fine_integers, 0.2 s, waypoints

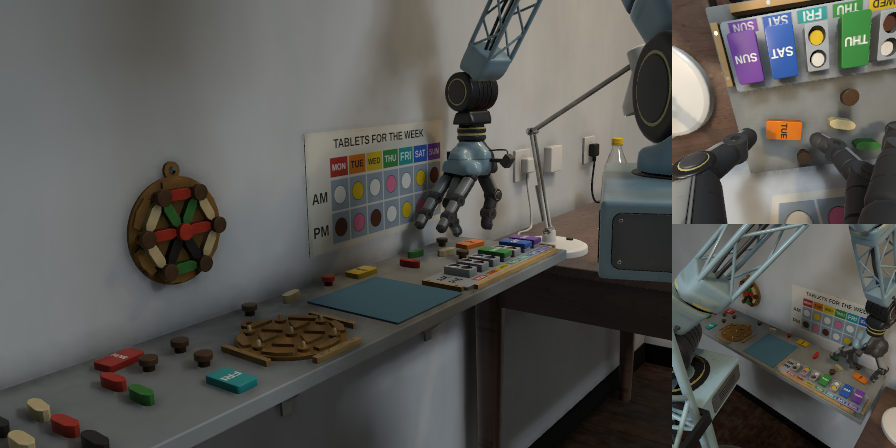R 436 -495 53, 0 1 -100, 50 86 1, 71, tips 0 -49 176, 30 125 156, 0 45 178, -30 125 157. Camera 169 947 340, 37 -91 -19, -93 -37 -4
43626,-49467,5260,-8155,-30273,-164,7099,0,-4882,17617,3034,12521,15647,0,4547,17800,-3034,12501,15658

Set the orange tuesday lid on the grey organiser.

43723,-49551,5052,-8156,-30285,-134,7115,0,-4874,17614,3034,12537,15683,0,4533,17811,-3034,12492,15668
